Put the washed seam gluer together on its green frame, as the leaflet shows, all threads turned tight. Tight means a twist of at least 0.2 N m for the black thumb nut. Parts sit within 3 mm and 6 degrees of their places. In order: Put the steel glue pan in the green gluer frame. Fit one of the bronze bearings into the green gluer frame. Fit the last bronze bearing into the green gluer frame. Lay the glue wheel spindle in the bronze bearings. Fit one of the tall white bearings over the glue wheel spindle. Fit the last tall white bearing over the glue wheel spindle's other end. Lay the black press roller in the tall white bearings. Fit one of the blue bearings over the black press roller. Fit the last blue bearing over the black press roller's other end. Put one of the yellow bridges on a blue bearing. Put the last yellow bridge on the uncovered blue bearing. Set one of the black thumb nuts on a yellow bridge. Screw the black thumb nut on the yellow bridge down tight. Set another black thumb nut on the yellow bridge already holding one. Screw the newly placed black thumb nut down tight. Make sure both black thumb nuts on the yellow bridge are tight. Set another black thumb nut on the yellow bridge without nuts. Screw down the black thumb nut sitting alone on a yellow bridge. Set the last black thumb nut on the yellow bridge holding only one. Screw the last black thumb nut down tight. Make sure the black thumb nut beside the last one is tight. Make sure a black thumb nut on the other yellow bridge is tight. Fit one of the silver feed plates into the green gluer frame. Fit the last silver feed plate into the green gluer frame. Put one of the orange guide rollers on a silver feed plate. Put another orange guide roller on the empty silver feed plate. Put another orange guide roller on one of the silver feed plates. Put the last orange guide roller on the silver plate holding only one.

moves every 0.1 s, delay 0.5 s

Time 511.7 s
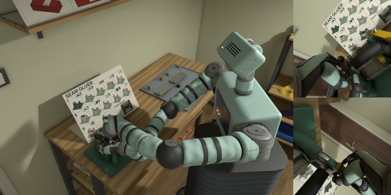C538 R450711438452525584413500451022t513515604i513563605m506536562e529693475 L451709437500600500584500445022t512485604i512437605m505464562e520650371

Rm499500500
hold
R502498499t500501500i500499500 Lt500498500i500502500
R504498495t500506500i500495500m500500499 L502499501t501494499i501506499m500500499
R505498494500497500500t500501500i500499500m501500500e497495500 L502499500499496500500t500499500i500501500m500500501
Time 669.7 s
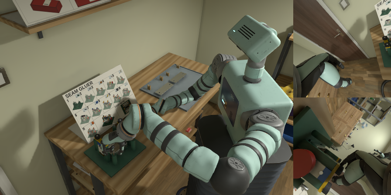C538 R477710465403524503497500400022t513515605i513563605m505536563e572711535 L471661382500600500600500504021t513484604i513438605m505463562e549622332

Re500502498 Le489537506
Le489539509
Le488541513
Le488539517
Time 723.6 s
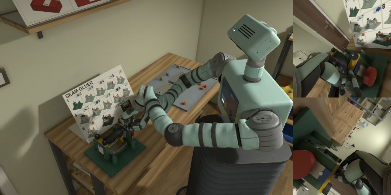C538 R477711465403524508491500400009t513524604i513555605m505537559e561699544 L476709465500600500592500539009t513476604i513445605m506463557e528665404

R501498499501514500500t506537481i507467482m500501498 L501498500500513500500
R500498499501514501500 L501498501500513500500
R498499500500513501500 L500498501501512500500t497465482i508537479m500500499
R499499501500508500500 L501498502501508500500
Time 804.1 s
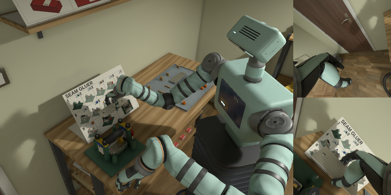C538 R453696481501600501425500566049t512509604i520570605m506570605e525690493 L485675357500600500597500523020t513484604i512438605m505464562e569646322

R501522501
R502515502
hold
R501500501
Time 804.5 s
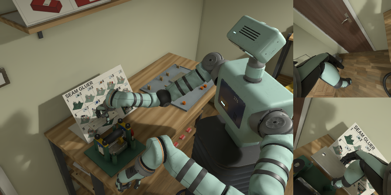C538 R445705469501600501426500567049t512509604i520570605m506570605e522686492 L485675357500600500597500523020t513484604i512438605m505464562e569646322

hold
hold
hold
hold
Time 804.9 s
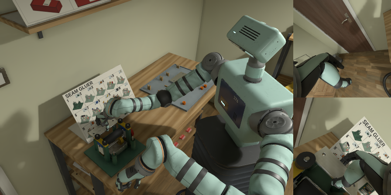C538 R444716468500600500426500567049t512509604i520570605m506570605e523688493 L485675357500600500597500523020t513484604i512438605m505464562e569646322

hold
R502498502
hold
hold
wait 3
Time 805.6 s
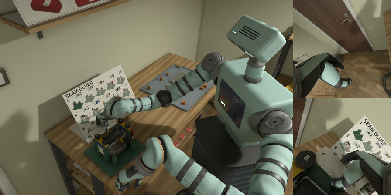C538 R444716468500600500426500567049t512509604i520570605m506570605e523688493 L485675357500600500597500523020t513484604i512438605m505464562e569646322

hold
R502499500
R503500498
R503501498500500499500
R503502499
R502502499
R502503500t502519497m499490498
R501503501
R501503501
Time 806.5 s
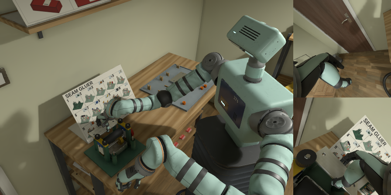C538 R444717468500600500426500567049t512509604i520570605m506570605e524688493 L485675357500600500597500523020t513484604i512438605m505464562e569646322

R501501501
hold
R502498501
hold
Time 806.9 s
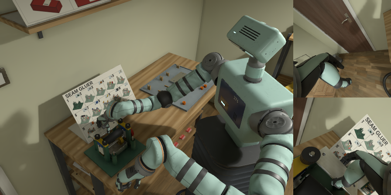C538 R445719467501600500426501567049t512509604i520570605m505570605e524689493 L485675357500600500597500523020t513484604i512438605m505464562e569646322

hold
R501502501
R501505501
R501505501
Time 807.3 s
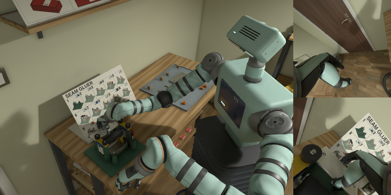C538 R445720467501600500426501567049t513509604i520570605m505570605e524689493 L485675357500600500597500523020t513484604i512438605m505464562e569646322

R501505500
R502504500
R502502501t501514499i500494500m500493499
R501500501t500505500i500498500m500497500
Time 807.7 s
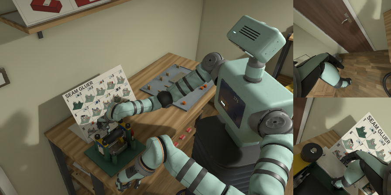C538 R445722468501600500426501567049t513509604i520570605m505570605e524689493 L485675357500600500597500523020t513484604i512438605m505464562e569646322

Rt500499500i500501500m500501500
Rt500499500i500501500
Rt500499500i500502500m500502500
Rt500498500i500502500m500502500
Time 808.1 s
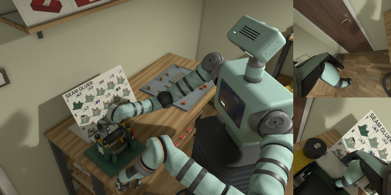C538 R445724467501600500426501567049t513509604i520570605m505570605e525690493 L485675357500600500597500523020t513484604i512438605m505464562e569646322

Rt500495500i500505500m500505500
Ri500503500m500503500
Rt500498500
hold
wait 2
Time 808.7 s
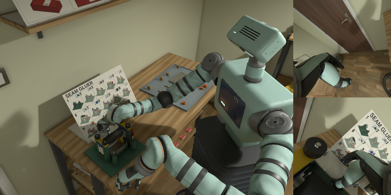C538 R445724467501600500426501567055t512506605i520573605m505573605e525690493 L485675357500600500597500523020t513484604i512438605m505464562e569646322

R501491501
R501481501t500497500i500503500m500503500
R502471501t500496500i500504500m500504500
R503463502
R507458509
R513458518
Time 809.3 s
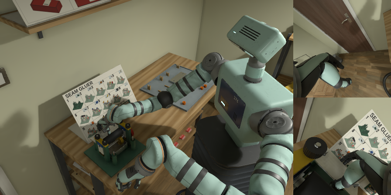C538 R445723467501600500426501567060t512503605i520576605m505576605e524689493 L485675357500600500597500523020t513484604i512438605m505464562e569646322

R522472530
R529488540e517522516
R532496545e521524521
R533499546
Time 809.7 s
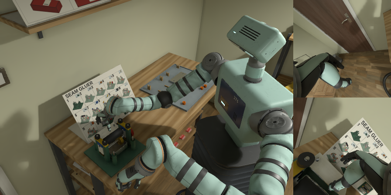C538 R446708469501600500426501567068t512499604i520579605m505579605e524688491 L485675357500600500597500523020t513484604i512438605m505464562e569646322

R533500545
R532501544501499499500
R532503544
R532504544e524516525
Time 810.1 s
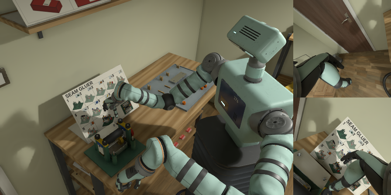C538 R455700482500600499426501567068t512499604i520580605m505579605e528694494 L485675357500600500597500523020t513484604i512438605m505464562e569646322

R532504545501500500500
R532505545
R533507544
R532508543500499499500e532507531
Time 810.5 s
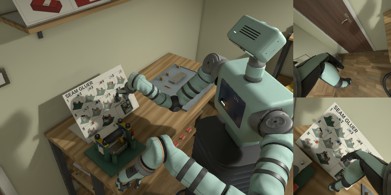C538 R471701504500600499425501566068t512499604i520580605m505579605e542706504 L485675357500600500597500523020t513484604i512438605m505464562e569646322

R532508543e535503536
R532508543
R531509543
R531510543500500500500
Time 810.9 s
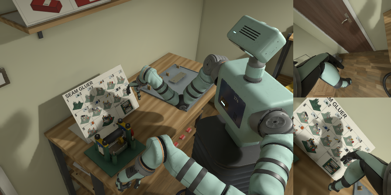C538 R485704524500600500425500566068t512499604i520580605m505579605e555712516 L485675357500600500597500523020t513484604i512438605m505464562e569646322

R531510543
R531510543
R531511542501499500500
R532511542
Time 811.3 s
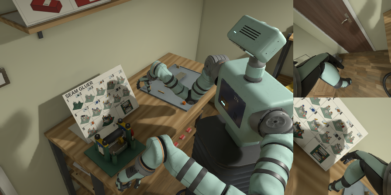C538 R499708543501600500424501565068t512499604i520580605m505579605e572712532 L485675357500600500597500523020t513484604i512438605m505464562e569646322

R532510542
R531510542500500500500
R531511542
R531511542
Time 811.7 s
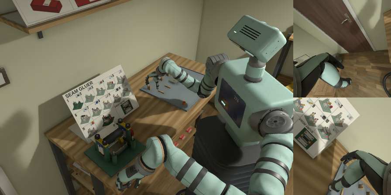C538 R512713562501600500423501564068t512499604i520580605m505579605e592709542 L485675357500600500597500523020t513484604i512438605m505464562e569646322

R531510542
R532510542501499500500
R532510541e513493502
R531510541
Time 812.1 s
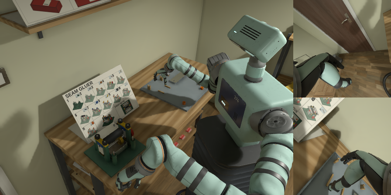C538 R526719581501600499423501564068t512499604i520580605m505579605e608704545 L485675357500600500597500523020t513484604i512438605m505464562e569646322

R531510542
R531510542500500500500
R530510539
R527509535501499500500
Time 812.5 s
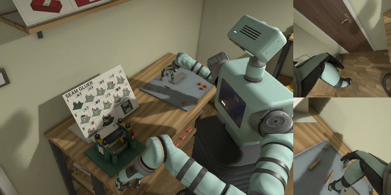C538 R540724600501600500422501563068t512499604i520580605m505580605e616700547 L485675357500600500597500523020t513484604i512438605m505464562e569646322

R522509529
R517510522e492499505
R509511512
R503510503
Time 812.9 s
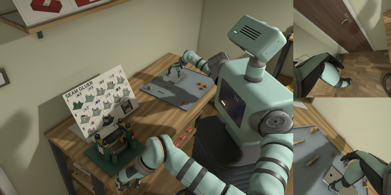C538 R553729619500600499422501563068t512499604i520580605m505580605e618695551 L485675357500600500597500523020t513484604i512438605m505464562e569646322

R501506499
R501501499
hold
hold
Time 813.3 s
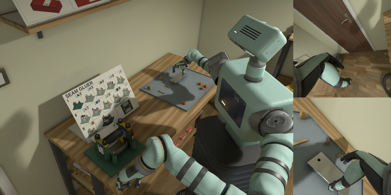C538 R560734629500600500421500562068t512499604i520580605m505580605e616694554 L485675358500600500597500523020t513484604i512438605m505464562e569646322

hold
hold
R500498499
hold
R500498499
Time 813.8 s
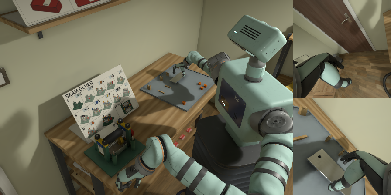C538 R560736629501600500422500562068t512499604i520580605m505579605e615694553 L485675357500600500597500523020t513484604i512438605m505464562e569646322

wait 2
R500504499
R500510498500499501500
R500511498
R500510499500500500500
R501505500
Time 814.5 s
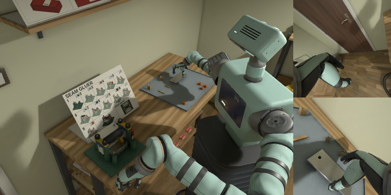C538 R560736629501600500422500562068t512499604i520580605m505580605e615694553 L485675357500600500597500523020t513484604i512438605m505464562e569646322

hold
hold
Rt500503500i500497500m500497500
Rt500505500i500495500m500495500
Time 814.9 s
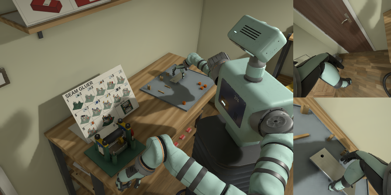C538 R560740629500600500421500561068t512499604i520580605m505580605e614696552 L485675357500600500597500523020t513484604i512438605m505464562e569646322

Ri500495500m500495500
Rt500505500i500495500m500495500
Rt500505500i500495500m500495500
Rt500505500i500495500m500495500
Rt500504500i500495500m500495500
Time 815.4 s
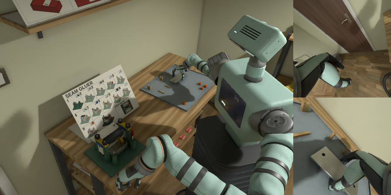C538 R560742629500600500421500562063t513501605i520577605m505577605e613696552 L485675357500600500597500523020t513484604i512438605m505464562e569646322

Rt500501500i500499500m501500500
Rt500507500i500497500m500497500
Rt501515499i499494500m500494499
Rt501519498i499492499m500492498
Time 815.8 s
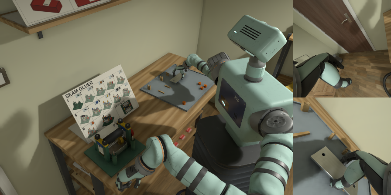C538 R560742629500600500421500562053t513506605i520571605m505572605e613696552 L485675357500600500597500523020t513484604i512438605m505464562e569646322

Ri499492499m500492498
Rt501519498i499490499m500490498
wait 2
R501490499
R500481499
R499470497
R496463492
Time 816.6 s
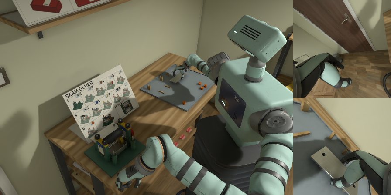C538 R560742629500600500421500562049t513508605i520570605m505570605e613696552 L485675358500600500597500523020t513484604i512438605m505464562e569646322

R488464480
R480470467e508501494
R475478459e504507491
R472484456
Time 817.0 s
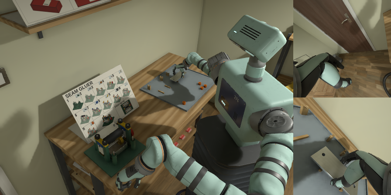C538 R559735628500600500421500562049t513508605i520569605m505569605e616694553 L485675358500600499597500523020t513484604i512438605m505464562e569646322

R471487455499501500500
R471488455
R471488455e490508496
R471487455e486509498
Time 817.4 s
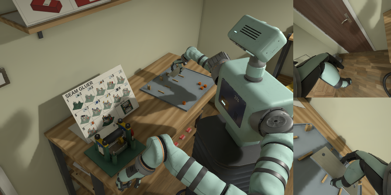C538 R551722616500600501421500562049t513508605i520569605m505569605e620694551 L485675358500600499597500523020t513484604i512438605m505464562e569646322

R471487455
R471488455500501500500
R471487455
R471487455
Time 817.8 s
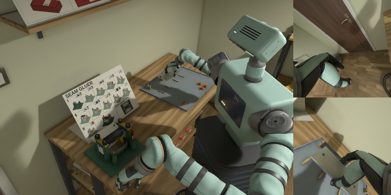C538 R538717596501600500422500563049t513508605i520569605m505569605e618697549 L485675357500600500597500523020t513484604i512438605m505464562e569646322

R472487456e466507503
R472486456499500501500
R471487455
R471487455499500500500
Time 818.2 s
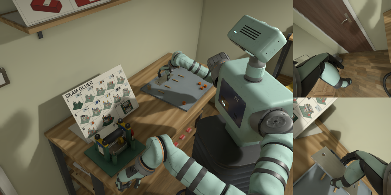C538 R525712576501600501423500564049t513508605i520569605m505569605e609699550 L485675357500600500597500523020t513484604i512438605m505464562e569646322

R472487455499501500500
R472487456
R473487455e449502484
R473487454e451490495
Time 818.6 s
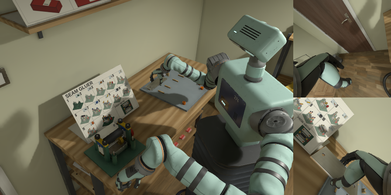C538 R512707556500600501423500564049t513508605i520569605m505569605e593702551 L485675357500600500597500523020t513484604i512438605m505464562e569646322

R474487454e452471513
R476488453e450451525
R479490452e447440521
R481490452499501500500e446442506
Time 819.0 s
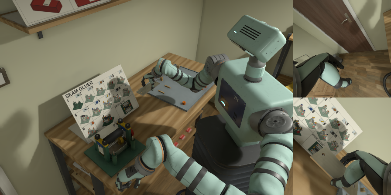C538 R501703538500600500424500565049t513508605i520569605m505569605e576704547 L485675357500600499597500523020t513484604i512438605m505464562e569646322

R482491451e448449490
R483491449498501500500e452457479
R486492448e456463470
R488494447e461468464
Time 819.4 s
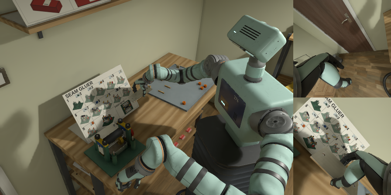C538 R487698514500600501424499564049t513508605i520569605m505569605e547685553 L485675357500600499597500523020t513484604i512438605m505464562e569645322

R491495446e465464459
R493496445498501500500e468457454
R494497445i500491499m499491498e473457450
R495498446e480467448
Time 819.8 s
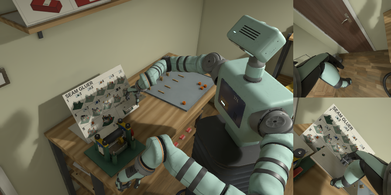C538 R479696493500600501425499566049t513508605i520569605m505569605e525664545 L485675357500600499597500523020t513484604i512438605m505464562e569646322

R495502446e486481446
R495509449499500500500e491498446
R496521459
R498531470
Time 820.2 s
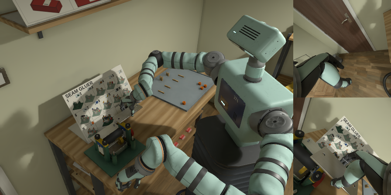C538 R475695472500600501426499567049t513508605i520569605m505569605e514650530 L485675357500600500597500523020t513484604i512438605m505464562e569645322

R500534484
R501530494
R502523499
R502515500
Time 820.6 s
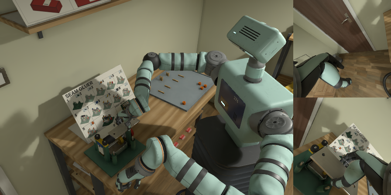C538 R472700447500600501426499567049t513508605i520569605m505569605e507643503 L485675357500600500597500523020t513484604i512438605m505464562e569646322

R502507501499500500500
hold
hold
hold
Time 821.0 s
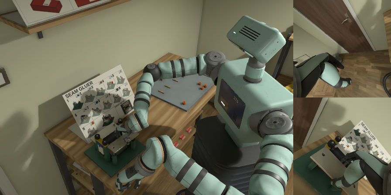C538 R472713443500600501426499567049t513508605i520569605m505569605e508651497 L485675357500600500597500523020t513484604i512438605m505464562e569646322

hold
hold
R502498502
hold
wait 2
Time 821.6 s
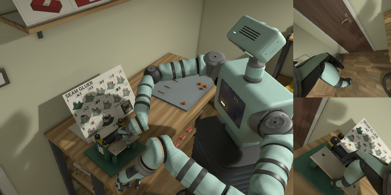C538 R472716443500600500426500567049t513508605i520569605m505569605e508654497 L485675357500600500597500523020t513484604i512438605m505464562e569646322

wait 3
R500499501
R499501503
R498502504
R497502503
R498502502
R500502502499499500500
